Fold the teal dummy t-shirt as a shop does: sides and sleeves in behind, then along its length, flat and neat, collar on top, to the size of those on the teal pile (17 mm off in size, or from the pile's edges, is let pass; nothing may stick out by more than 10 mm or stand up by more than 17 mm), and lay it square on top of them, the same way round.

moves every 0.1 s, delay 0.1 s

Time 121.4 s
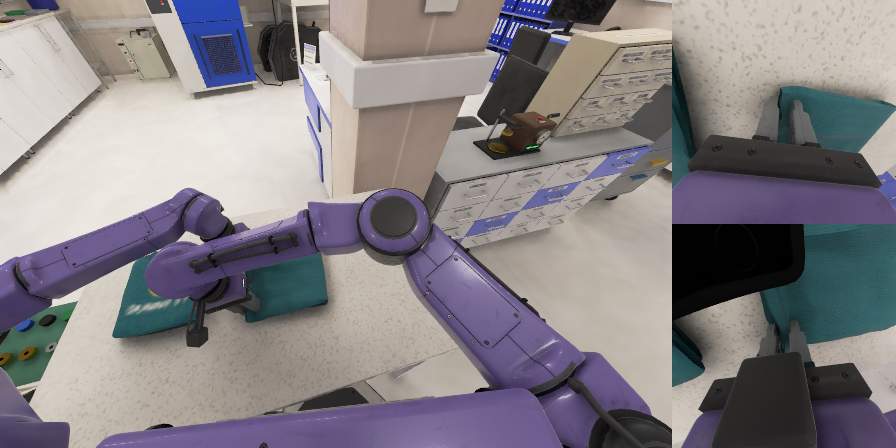C550 R452634295523597507595476522019e521562298 L445634327523597507595476523019e376576262 E495550

hold
R502502502500500500491 L502503501500500500490
R504502502500500500491 L504503501500500500490
R505502502500500500494 L504503502500500500491
R504502502499500499495 L503502501500500500495
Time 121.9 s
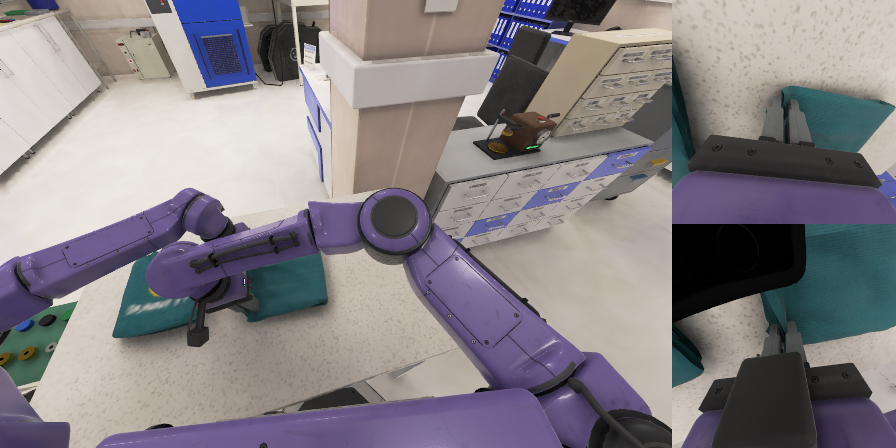C550 R453634296523597507595477522011e522562299 L446634327523597507594476523009e376576262 E495550

hold
R501502501
R501502501500500500500
R501503501500500500490 L501503501
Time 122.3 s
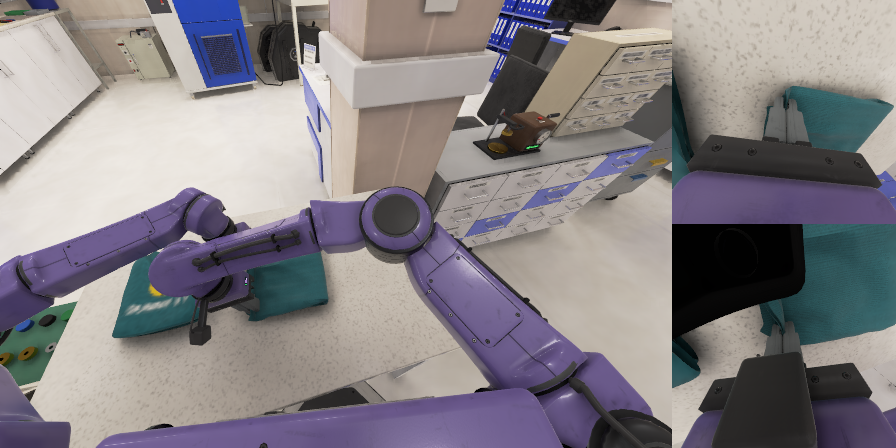C550 R453634296523597506594476522006e522562299 L446634327523597507594476523005e376576262 E495550

L501504501500501500490
hold
hold
hold
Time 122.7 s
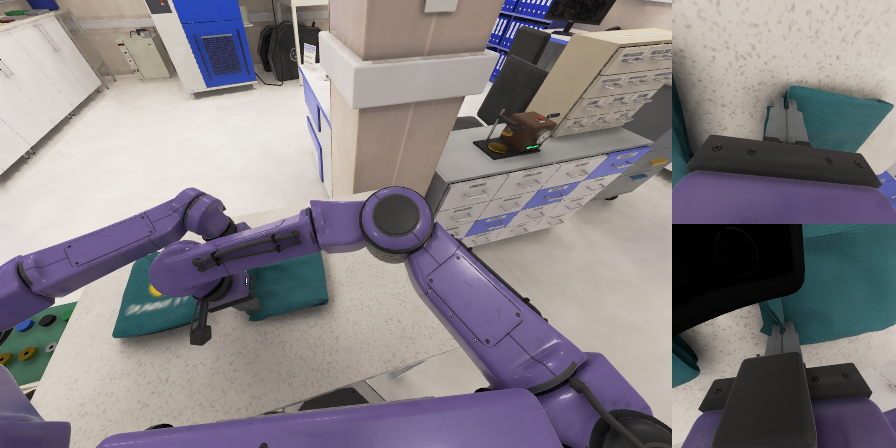C550 R453634296523597506594476522005e522562299 L446634327523597507595476522005e376576262 E495550

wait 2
R501498501500500501500 L500499501499500501500
R501493501500500502500 L501494501
R502486501500500503500 L502487501499499502500
R503481501499500504500 L503481501498499503500
R505478500499499504500e514490506 L505478501498500504500
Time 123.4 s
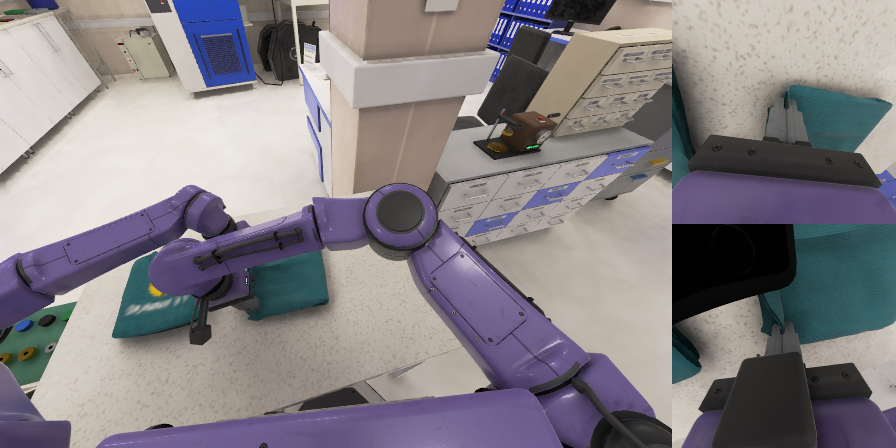C550 R454631296521598506595478522005e525559299 L447631327522597506595478523004e377575263 E495550

R506477501499499504500e515490506 L506478501498500504500
R507477501499500504500e516490506 L507478502499500504500
R508478502499500504500e516490506 L508478502499500504500
R508481501499500503500 L508481502499500504500
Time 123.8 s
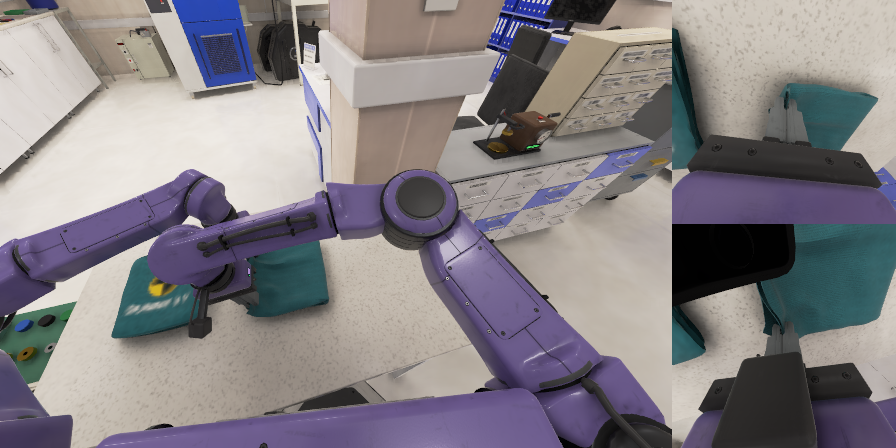C550 R456623296516599505596483523005e530555302 L449624327517598504596483523004e379571267 E495550

R507485501499500502500 L507486501499500503500
R505492501 L505492501
hold
R501499500
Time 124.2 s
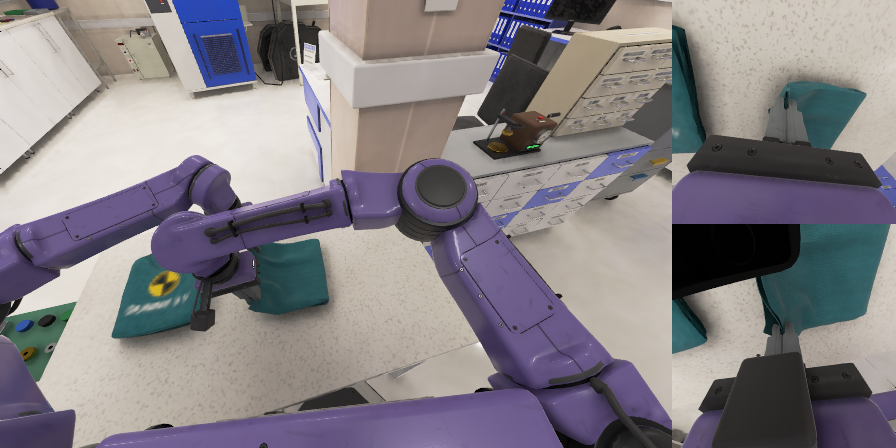C550 R458619297513599504596486523005e533554303 L451619328514599503596486523004e381569270 E495550

hold
hold
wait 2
E507500
E530500
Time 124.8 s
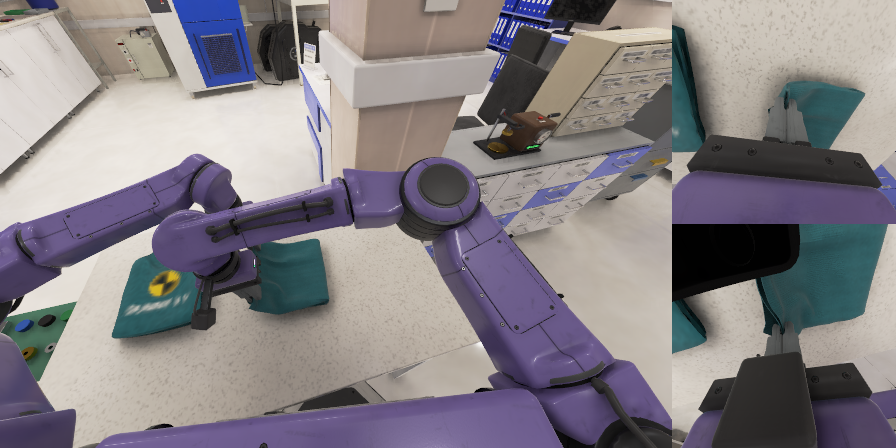C550 R458619297513599504596486523005e534553303 L451619328514599503596486523004e381569270 E495550

E561500
E587500
E594500
E578500
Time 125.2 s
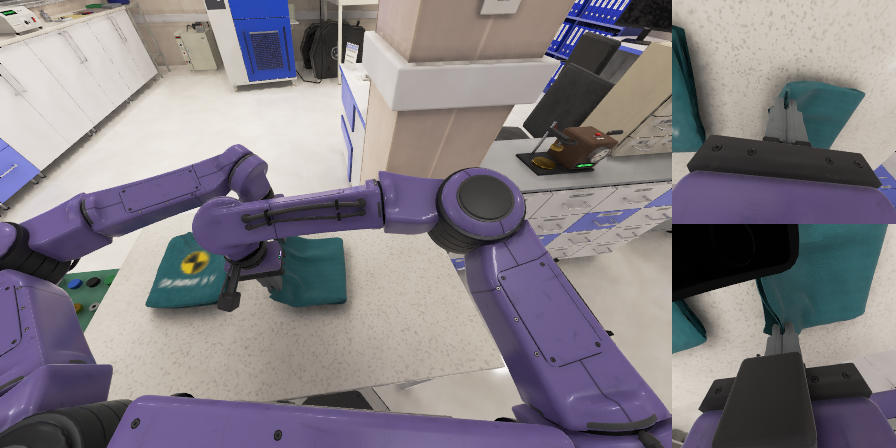C550 R476619305514599501599486499005e551553292 L477619337514599500599486499004e395569299 E509550

hold
hold
hold
hold
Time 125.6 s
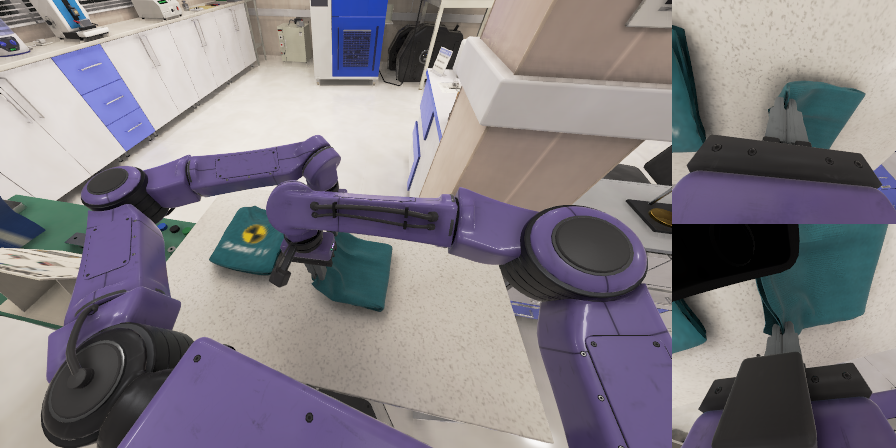C550 R493619309514599498596486478005e563553281 L501619340514599497596486478004e412569320 E522550

hold
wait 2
R500499500 L500498500
R500494500e501495500 L500493500e500495500
R500486500e501487500 L500486500e500486500
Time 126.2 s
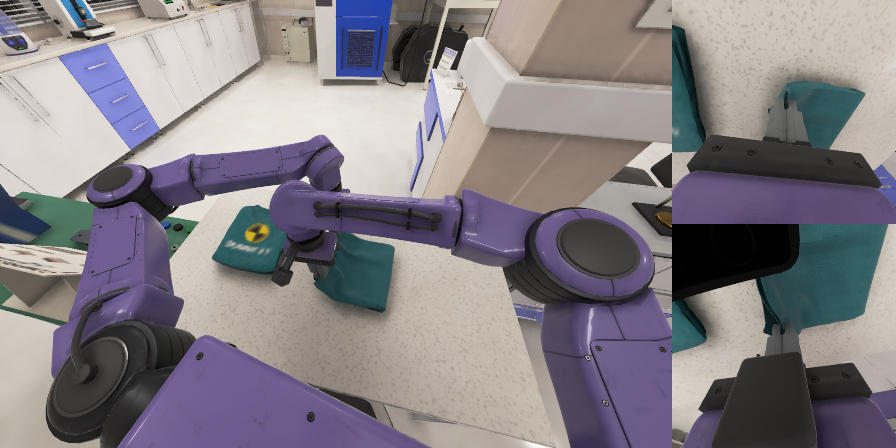C550 R494618309514599498596486477005e564553280 L501619340514599497596486477004e413569320 E522550

R500476500e501478500 L500477500e500478500
R500469499e501471499 L500469499e500472500
R500467499e500469499 L500467499e501470500
R500468499e500470499 L500468500e501471500
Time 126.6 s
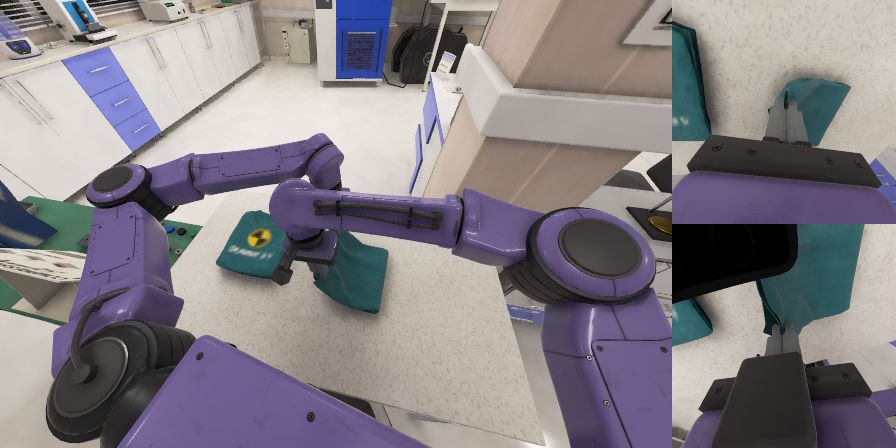C550 R494617309514599498596486477005e564553280 L501618340514599497596486477004e413568320 E522550

R500472500e500473500 L500472500e501473500
R500473500e500473500 L500473500e500473500
R500474500e500473500 L500474500e500473500
R500475500e500474500 L500475500e500473500
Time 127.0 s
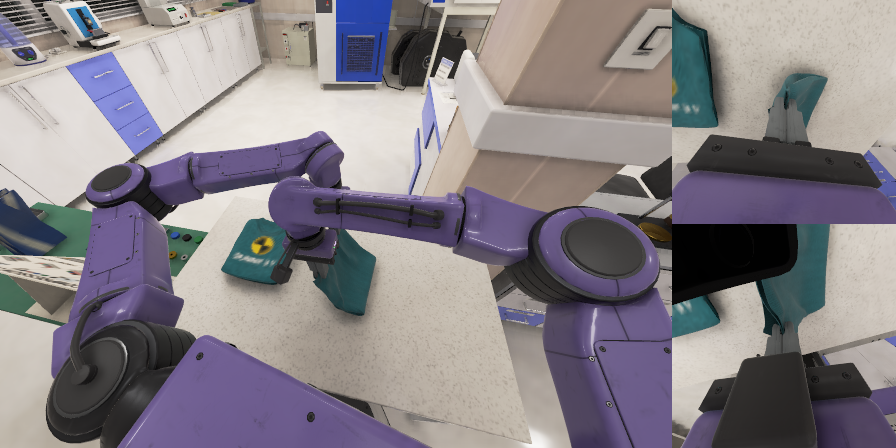C550 R494617309514599498596486477005e564553280 L501617340514599497596486477004e413568320 E522550

R500479500e501477501 L500479500e500476500
R500487500e501485501 L500486500e500483500
hold
hold
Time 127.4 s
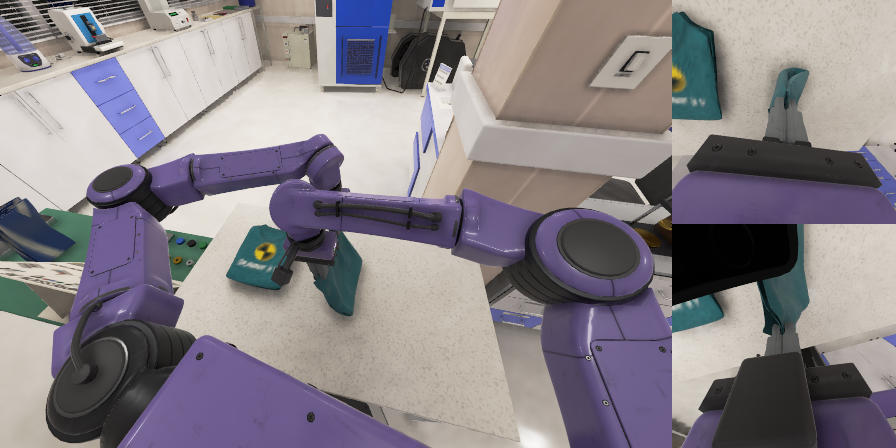C550 R494619309514599498596486477005e564554280 L501619340514599497596486477004e413569320 E522550

hold
hold
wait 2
R500495500500501501500 L500495500500501501500
R500490500499501501500 L500491500
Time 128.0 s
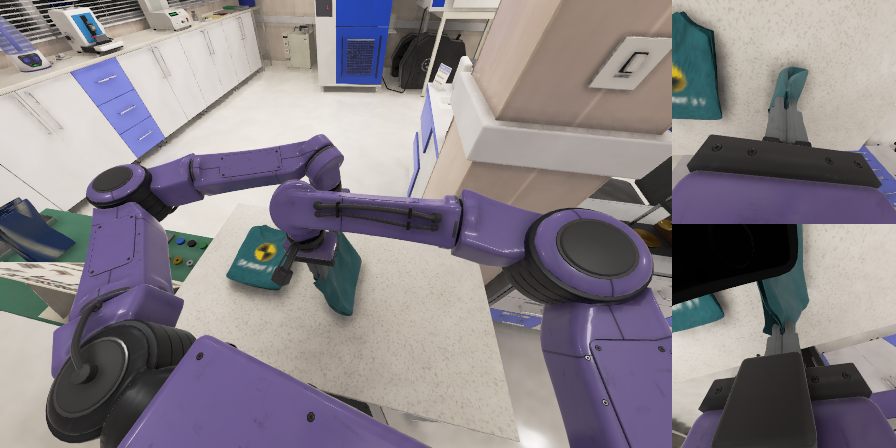C550 R494619309514599498596486477005e564554280 L501619340514599497596486477004e413569320 E522550

R500484499499501501500 L501484500501501501500
R500480499 L501480500501500501500
R501476499500498501500 L498475499501498502500
R502474498500495502500e506490496 L496473499500495502500
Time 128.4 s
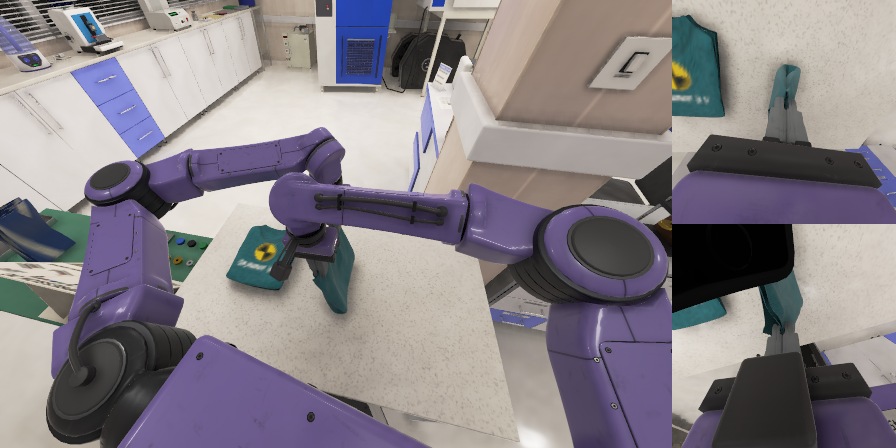C550 R493613309513599497596487476005e564550279 L501613340512599497596487476004e414566320 E522550

R503473497500490502500e509493497 L492473499500490502500
R504474496500486502500e510496498 L489474499500486502500
R504477496500483502500 L486477498500483502500
R504481497500482502500 L484481498500482502500
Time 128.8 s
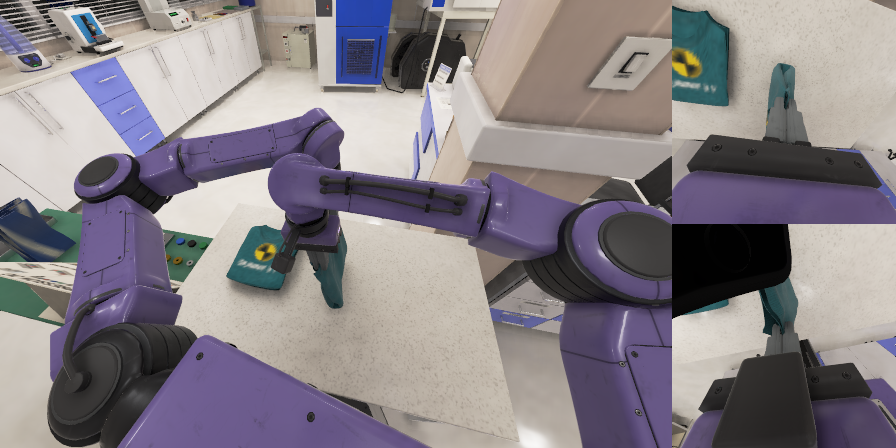C550 R494605308510599498599489488005e567548278 L498605340511599499599489488004e412562319 E522550

R504485497500482502500 L484485498500482502500
R504489497500482502500 L484489497500482503500
R505494498500482502500e510508502 L484493496500482503500
R505497499500482502500e510512503 L484497495500482503500
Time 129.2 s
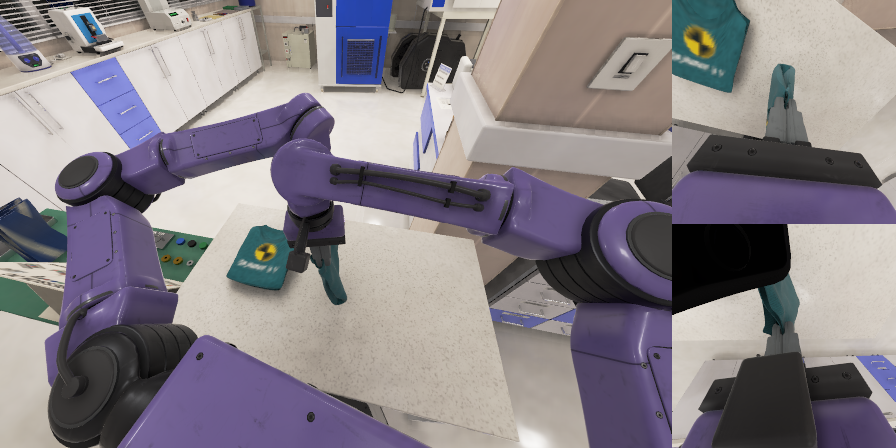C550 R496600307508600501599492509005e571549278 L493600339508600501599492509004e409561316 E522550

R504499499500482502500 L484499495499481502500
R504499500500482502500 L485500495499481502500
R504500500499481501500 L485499494499481502500
R504500500499481501500 L485499493500482502500
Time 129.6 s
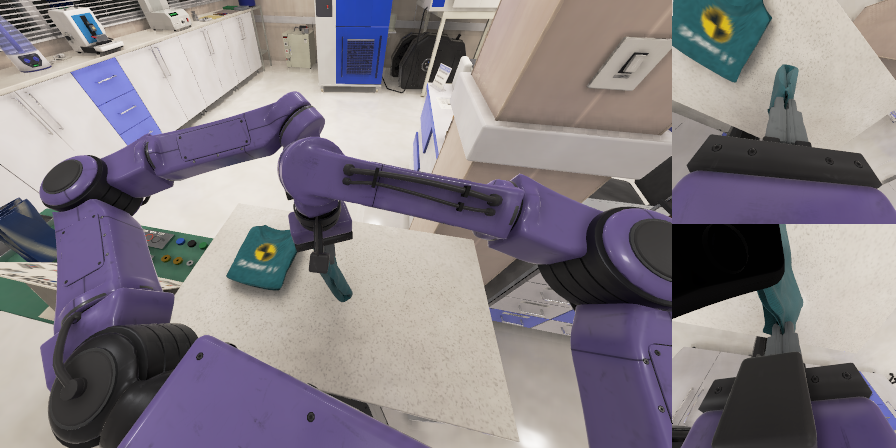C550 R497599307505600502595494530005e574552279 L487599337506600502595494531004e405561314 E522550

R504500501499482502500e506514503 L485500493499482502500
R504500502499482502500e507516503 L485500493499482502500
R503500502499482502500e505515503 L486500492499482502500
R503500503499482501500 L486500492499482502500
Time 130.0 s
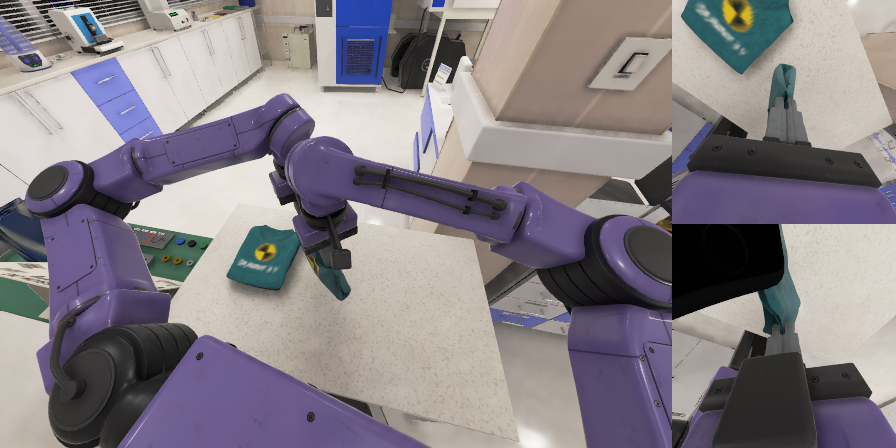C550 R499599308503600502586497550005e576557280 L482599335503600502586496551004e401562311 E522550

R502500502499482501500 L487500491499483502500
R502500503499483501500 L488499492499484502500
R501500503499486501500e501512502 L490499492499486502500
R501500503499488501500 L491500494499488501500
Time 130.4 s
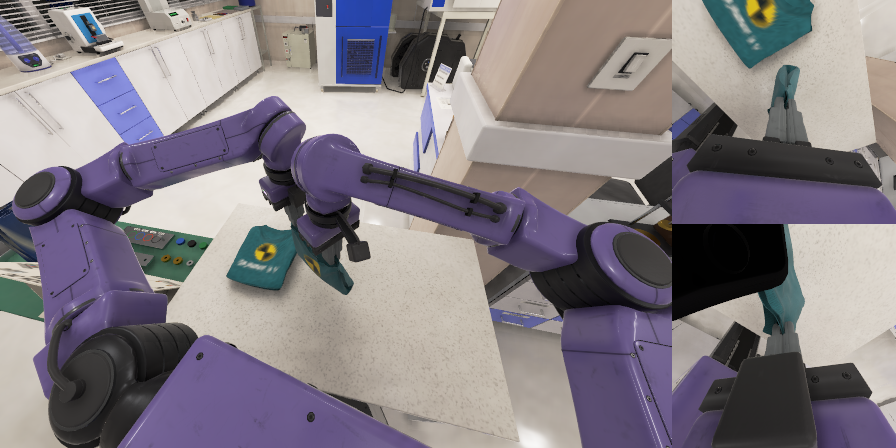C550 R499599309501600501574499567005e577560281 L478599332501600502574498567004e399563309 E522550

R501500502499491501500 L493500495499490501500
R500500501500493501500 L495500496499493501500
hold
L499500499499498500500
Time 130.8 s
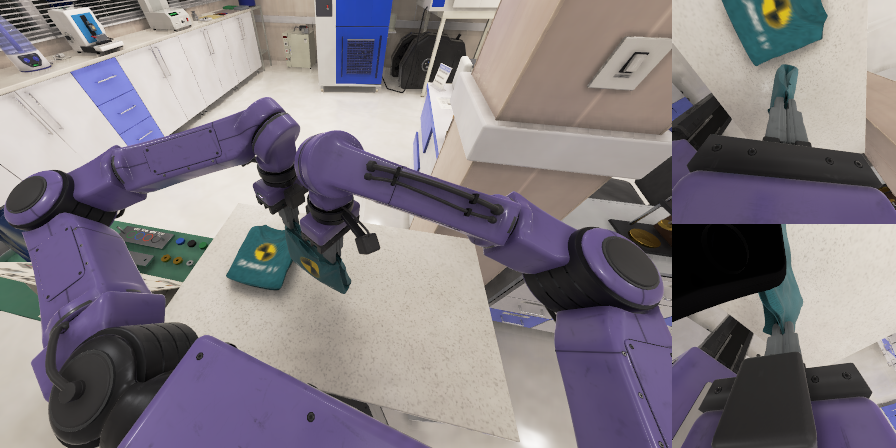C550 R499599309500600500567500574005e577563281 L476599330499600500567500574004e397563308 E522550

R501499500500499500500
L500500500500499500500
hold
hold
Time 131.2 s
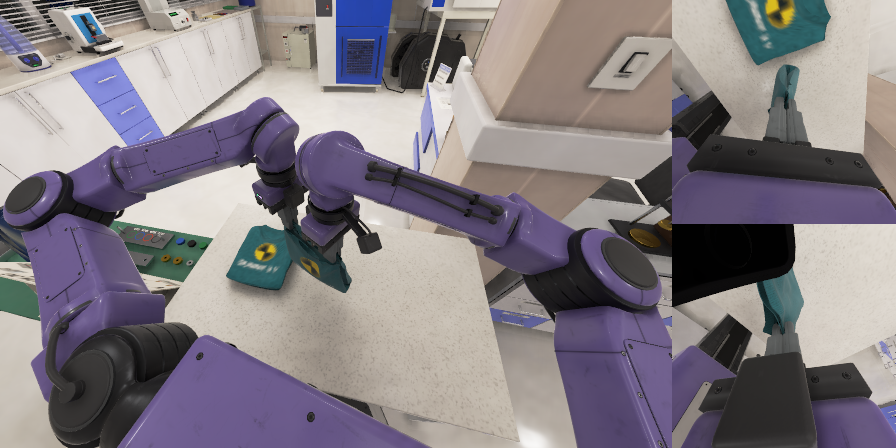C550 R500599309500600500566500575005e577563281 L475599330500600500566500575004e397563308 E522550

hold
hold
hold
B500500501
B502500509
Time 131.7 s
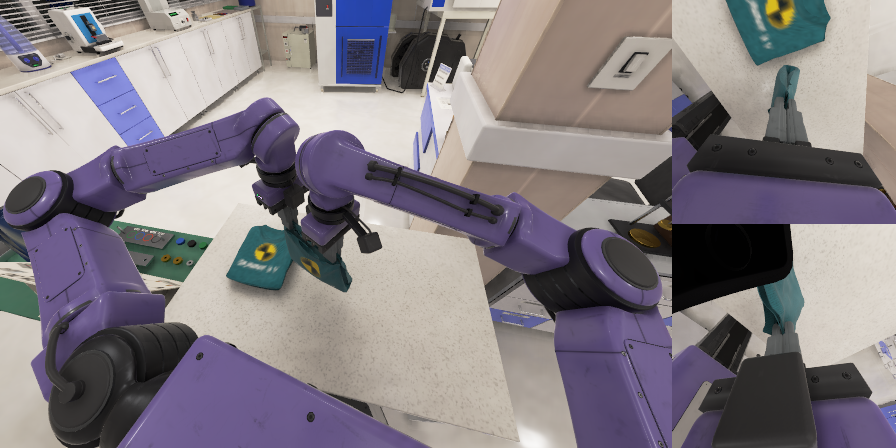C550 R500599309500600500566500575005e577563281 L475599330499600500566500575004e397563308 E522550

B506500522
R499500500 L499500500 B509500537
B512501551
L498500501 B515501562
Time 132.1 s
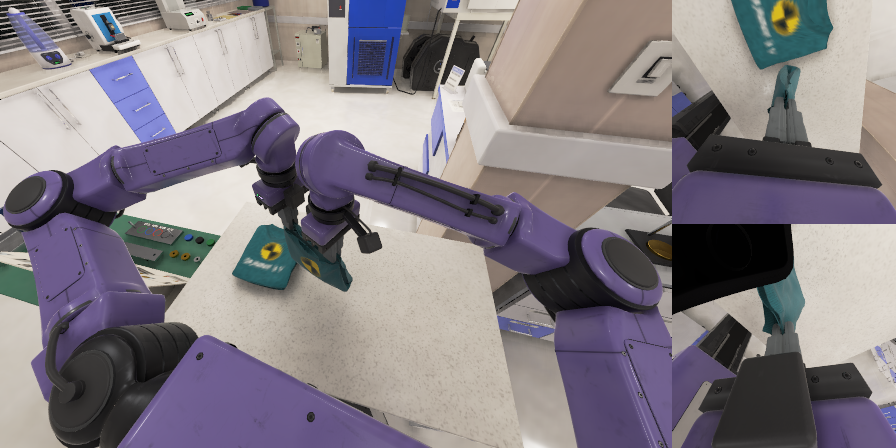C550 R499599309499600500566500575005e575563284 L475599330499600500566500575004e395563306 E522550

R498500500 B517501568
L499499500 B518501572
R500500500500499500500 B519501574
B518501573
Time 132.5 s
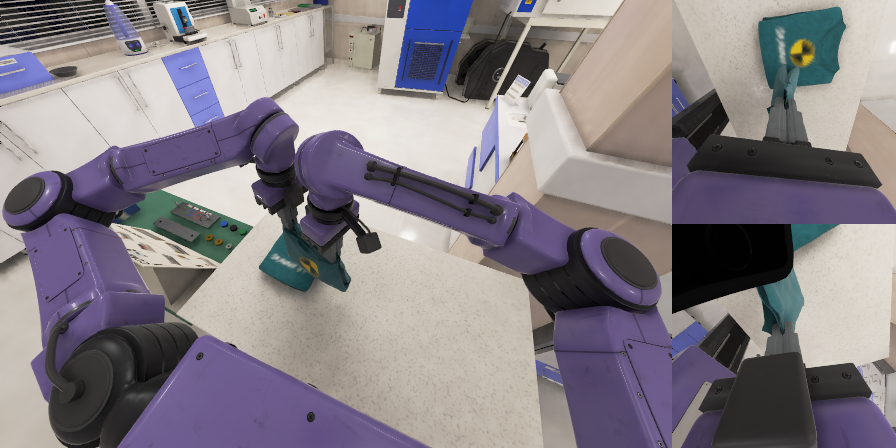C550 R499599309500600500566500575005e575563284 L475599330499600500566500575004e395563306 E522550

B516501567
B514501559
B512501547
B509500534
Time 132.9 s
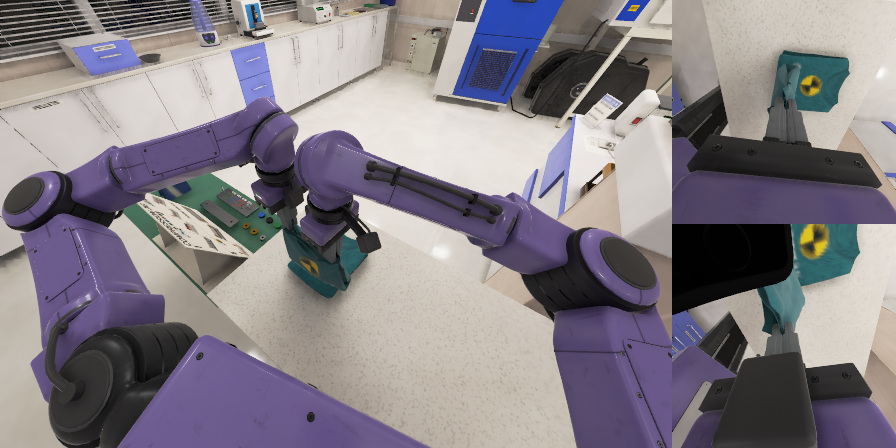C550 R499599309500600500565500576005e577563281 L475599330500600500566500575004e397563307 E522550

L502500499 B505500519
hold
R502499499 L502500499
hold
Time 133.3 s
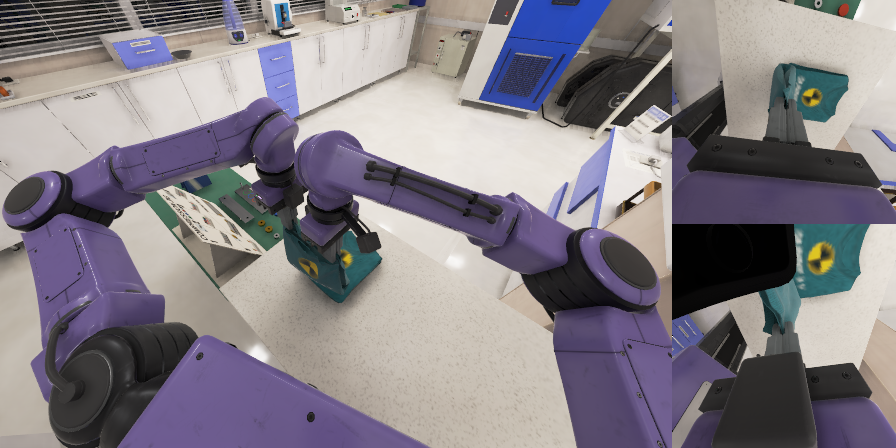C550 R499599309500600500565500576005e576563281 L475599330499600500566500575004e397563308 E522550

hold
R500500500
hold
hold
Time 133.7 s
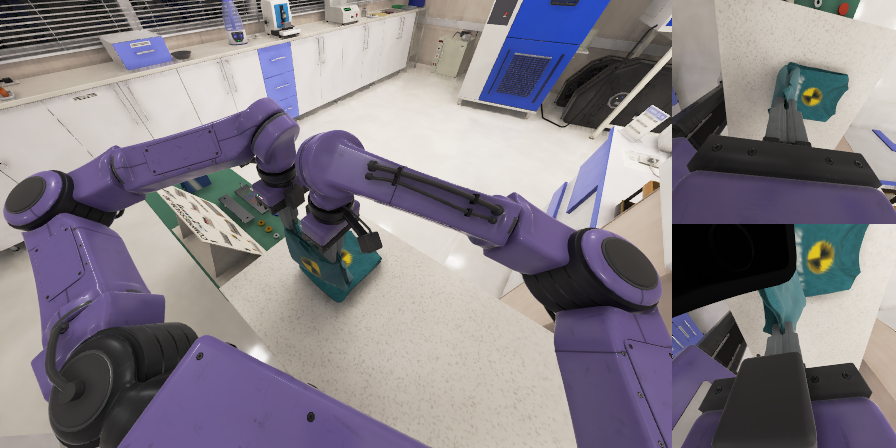C550 R500599309500600500565500576005e577563281 L475599330499600500566500575004e397563308 E522550

R500500499500500500500
hold
hold
hold
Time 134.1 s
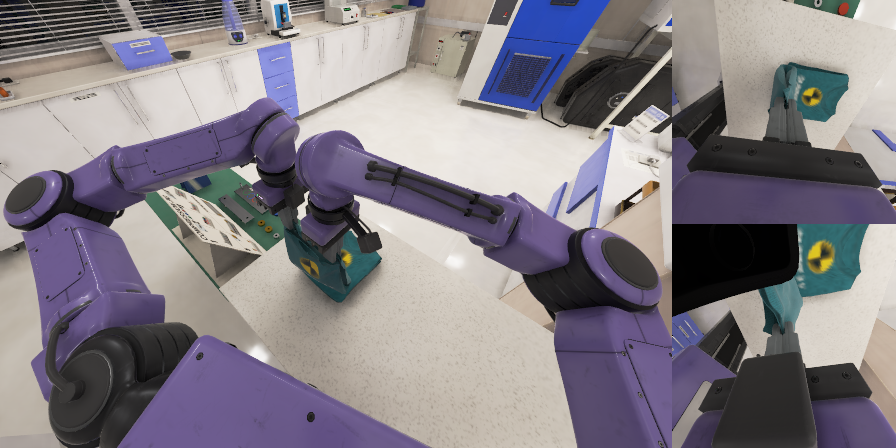C550 R499599309500600500566500576005e577563281 L475599330499600500566500575004e397563308 E522550

hold
hold
R498500497500501500500 L499500498500501500500
R496501494500502500500 L497501496500502499500
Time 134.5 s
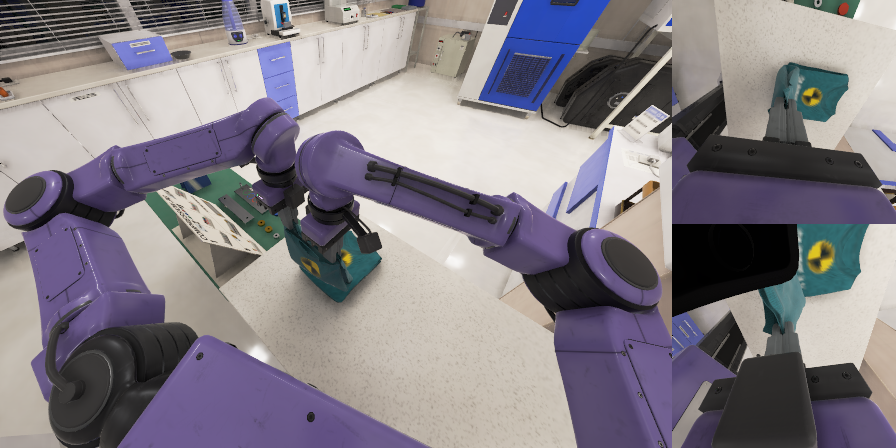C550 R499599309500600500566500575005e577563281 L475599330499600500566500575004e397563308 E522550

R493503490500504499500 L495503493500504499500
R490505487500504499500 L493504491500504500500
R488507485500505500500 L493507489500505500500
R488509485500505500500e496502501 L493509489500505500500
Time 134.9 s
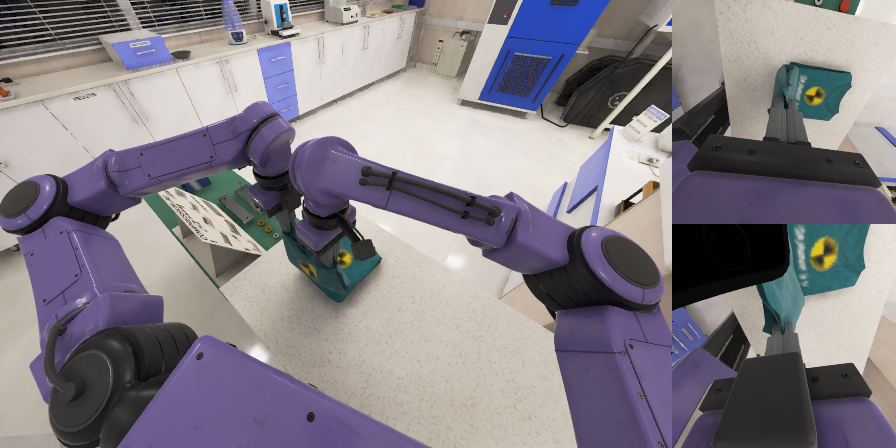C550 R497600306501600500569500573005e575561281 L474600328500600500569500572004e395564306 E522550

R490511487500506501500e496506502 L494512491500506500500
R492514489500505500500 L495513493500505500500
R494517492500504500500 L497516496500504500500
R496519495499503500500 L499518498500503500500
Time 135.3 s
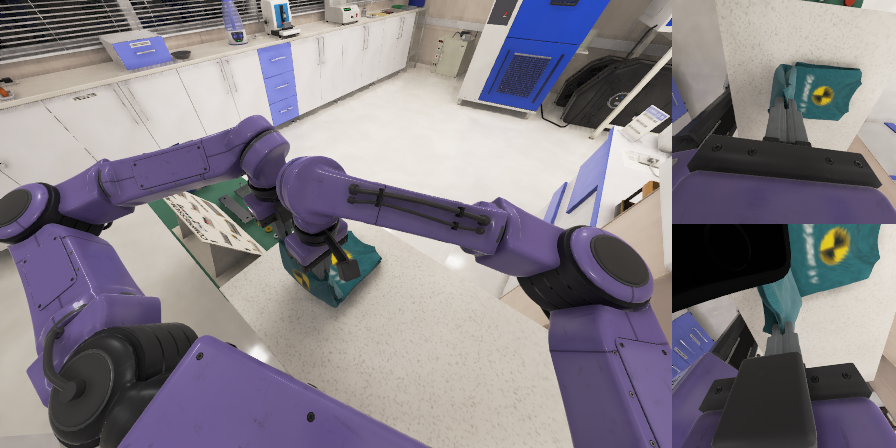C550 R494604302500600500573500568005e574563282 L472604325500600500573500568004e392566303 E522550

R500518501 L502518501
R505515506500500500500 L505515505500500500500
R510511511500498500500e508514500 L508512509500498500500
R513508514500497501500 L511508513
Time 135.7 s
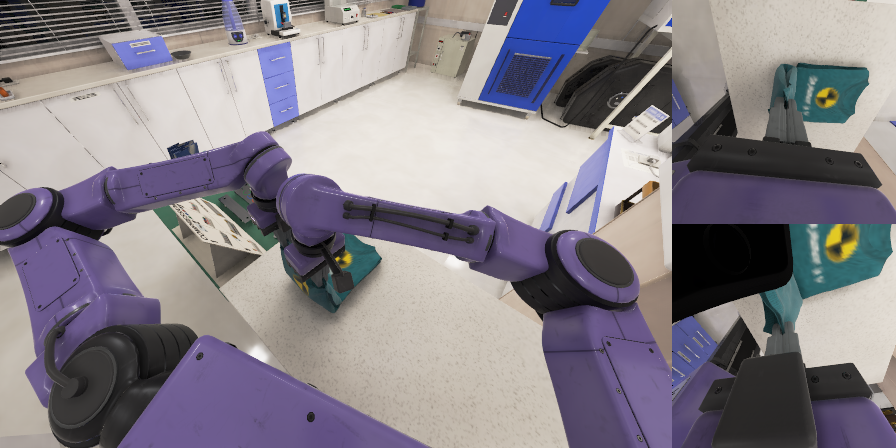C550 R494610302500600500575500567005e575567282 L472610326500600500575500567004e393568304 E522550

R515505516500497501500 L512505514499497501500
R515504516499497501500 L513503514499497502500
R515503516498497502500 L512503514498497502500
R515502516498497502500e510511498 L512502514498497502500
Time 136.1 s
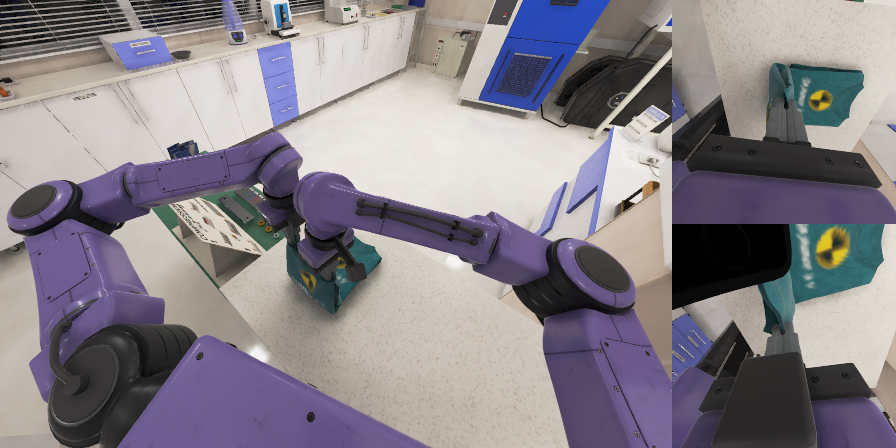C550 R498612307499600499572501569005e578570281 L476612331499600499572502569004e398567309 E522550

R515502517498498502500e509511498 L512503515498497502500
R514503516498498502500e506511499 L513503514498497502500
R514504516498498502500 L513504514498498502500
R514505515498498502500 L513504514498498502500
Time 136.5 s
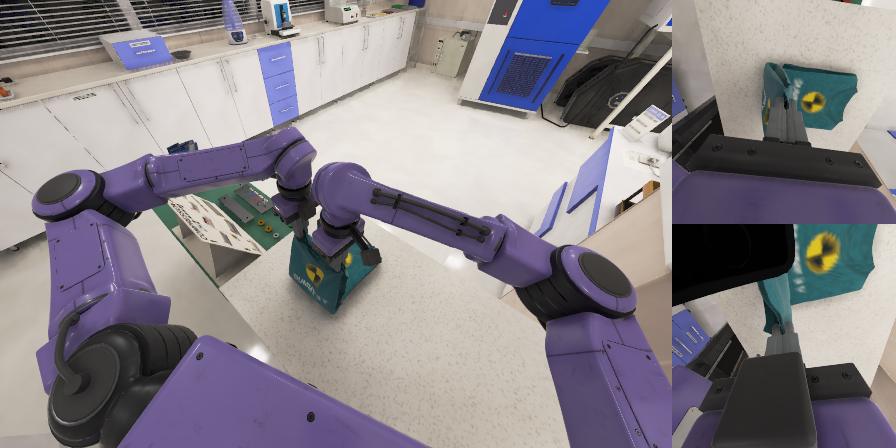C550 R503613313496600496570505571005e581574281 L480613336496600496570506571004e403565314 E522550

R514507515498498502500 L512506514498498502500
R513507515498498503500 L512507514498498502500
R513508515498498503500 L511508513498499502500
R512508514498498503500e503512499 L511508513498499502500
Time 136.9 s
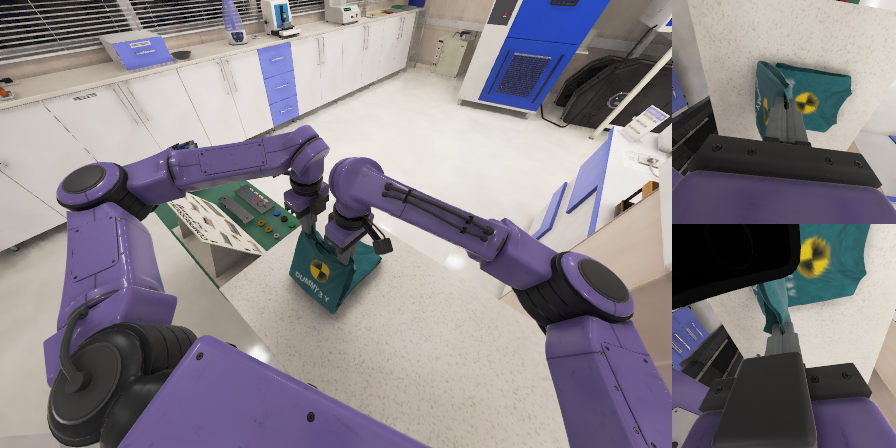C550 R508616318494600493568509572005e583577280 L485615340494600493568509572004e409565318 E522550

R511508512498499502500e502511499 L510508511498499502500
R509507510498499502500e501511499 L509507510498499502500
R507506507 L507506507
R505504505499500501500 L505505505
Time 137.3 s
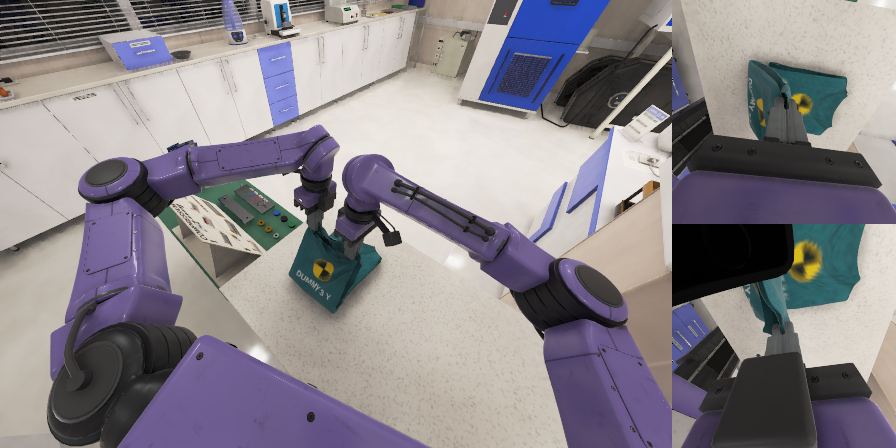C550 R511618323491599491567513573005e583580280 L488618344491599490567513573004e414565320 E522550

R503503503 L502503503500500501500
hold
hold
hold
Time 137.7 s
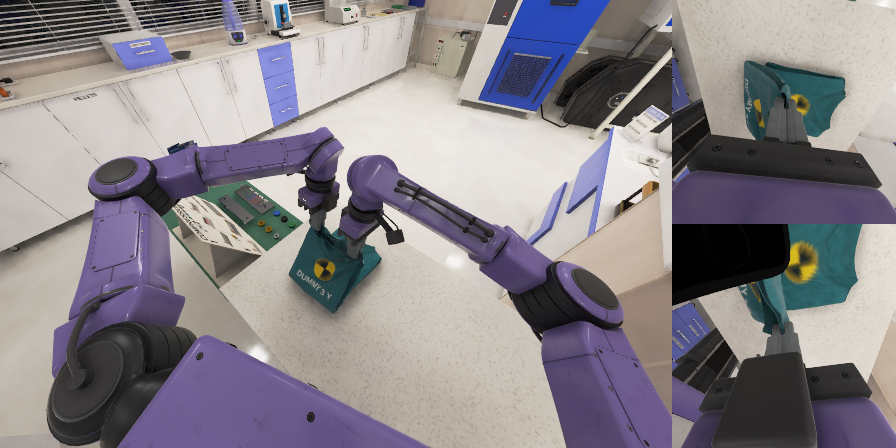C550 R512619324491599490567514573005e584581280 L489619345491599490567514573004e415565321 E522550

R501496501499499500500 L502496500500499500500
R502492502 L503492501
R504489504499499501500 L505489504499499500500
R506489506499499501500 L506489506499499501500
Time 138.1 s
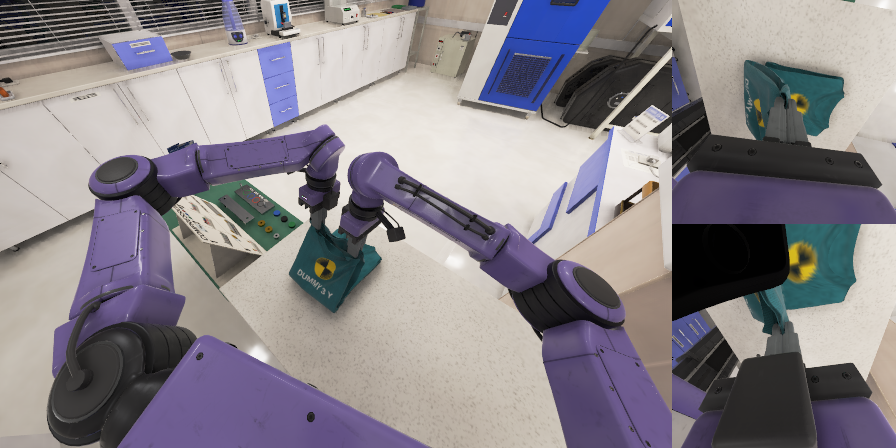C550 R513617324491599489567514573005e583579280 L490617346491599490567514573004e416565321 E522550

R508492508499499501500 L507492508
R509495509498499502500 L508495509499499502500
R509499510498499502500 L509499510498499502500
R510502511498499502500e499506500 L510501511497499502500
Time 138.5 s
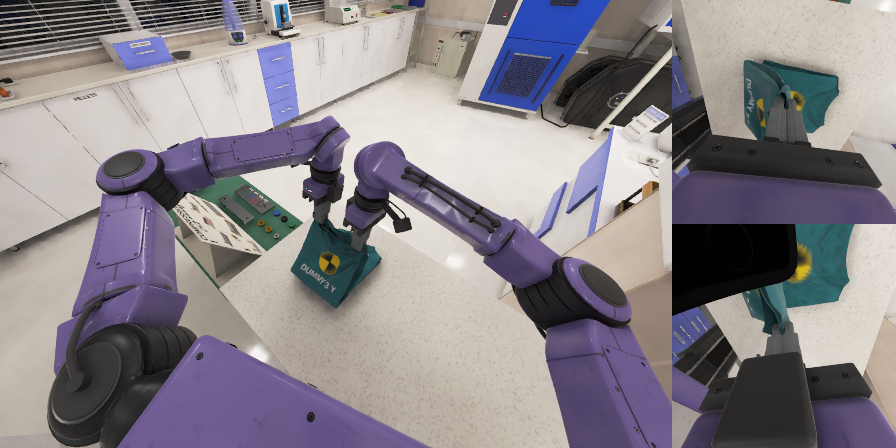C550 R515615327489599488566516573005e584578280 L492615348489599488566516573004e419563322 E522550

R510505511498499502500 L509504511
R509506511498500502500 L509506510498500502500
R508508510498500502500 L508508509498500502500
R507509509498500502500 L507509508498500502500
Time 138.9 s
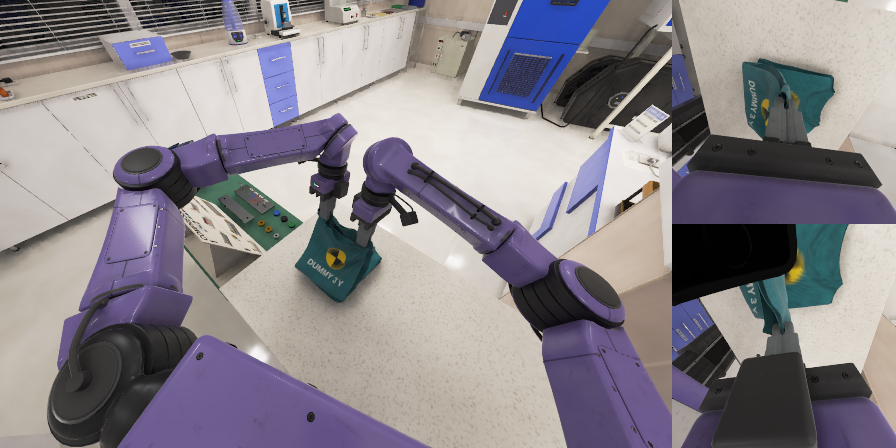C550 R519617331487598485565520573005e583580280 L495617352487598485565520573004e427563325 E522550

R506509507 L506509506
R505508505499500501500 L504508505499499501500
hold
L501502501
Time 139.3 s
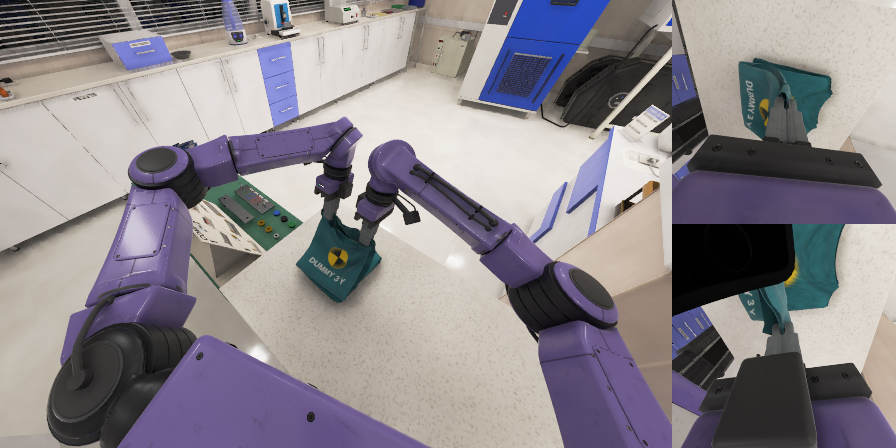C550 R521620333485598483565522573005e583582280 L497620354486597483564522573004e430564326 E522550

hold
hold
hold
R501503501499499501500 L501503501500501501500
R503506503 L502506503
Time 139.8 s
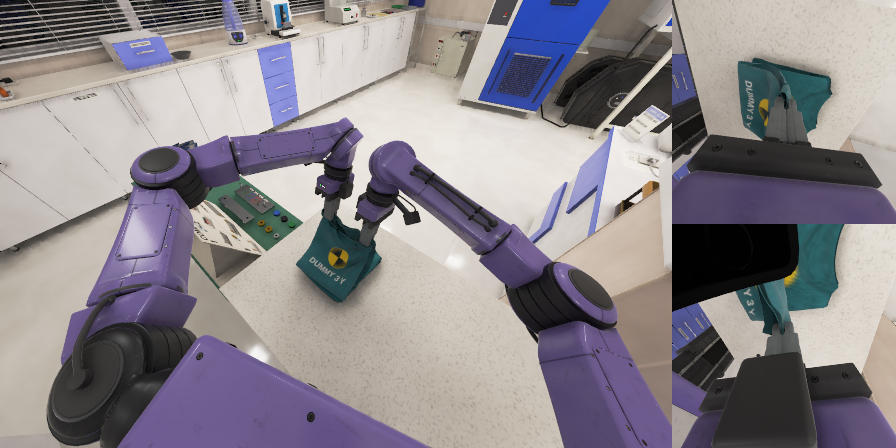C550 R521620333485598483565522573005e583582280 L497620355486597483564522573004e430564326 E522550

R504510505498500502500 L504510505499501502500
R506513506498500502500 L505513506498500502500
R506516507498500502500e497512499 L506516506498500502500
R507517507498500502500e496514499 L506518506498500502500
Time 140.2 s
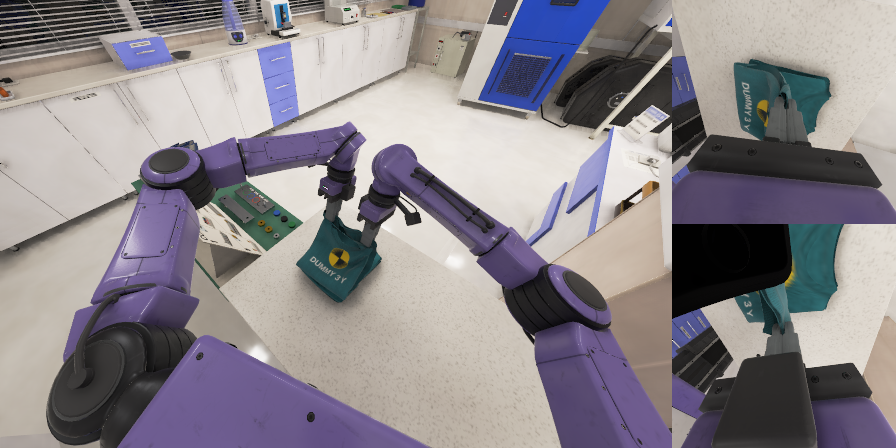C550 R522624335483597481564526573005e582584280 L498624356483597481564525572004e434565327 E522550

R506518507498500502500 L506518506498500502500
R505518506498500502500 L505518506498499502500
R505519506498499502500 L505519506498499502500
R505519505498499502500 L505519506498499502500
